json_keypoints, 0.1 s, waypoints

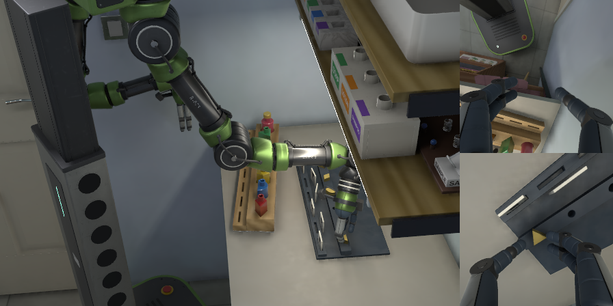R 461 -490 861, 1 0 -100, 87 50 0, 32, tips 0 -25 145, 12 24 146, -12 24 146. L 335 190 939, 0 1 -100, 38 93 1, 60, tips 0 39 145, 12 -38 146, -12 -38 146. Base. Camera -474 -1446 2108, 42 69 -59, 84 -55 -5
{"right": {"points": [460.5, -489.5, 980.5, 438.5, -502.5, 860.4, 483.7, -476.6, 860.7], "thumb": [0.0, -25.1, 144.9], "index": [11.5, 24.0, 146.3], "middle": [-11.5, 24.1, 146.3]}, "left": {"points": [334.6, 189.7, 1059.3, 349.5, 227.3, 939.5, 319.6, 153.5, 939.1], "thumb": [0.0, 38.8, 145.3], "index": [11.5, -37.9, 146.4], "middle": [-11.5, -37.9, 146.4]}, "base": [0.0, 0.0, 0.000]}

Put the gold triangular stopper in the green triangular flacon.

{"right": {"points": [460.5, -488.8, 965.3, 442.3, -499.8, 845.2, 480.2, -477.7, 845.4], "thumb": [0.0, -20.7, 144.9], "index": [11.5, 20.0, 146.3], "middle": [-11.5, 20.1, 146.3]}, "left": {"points": [334.7, 189.8, 1059.3, 349.6, 227.5, 939.4, 319.6, 153.4, 939.1], "thumb": [0.0, 39.6, 145.1], "index": [11.5, -38.2, 146.5], "middle": [-11.5, -38.2, 146.5]}, "base": [-0.6, -0.3, 0.000]}
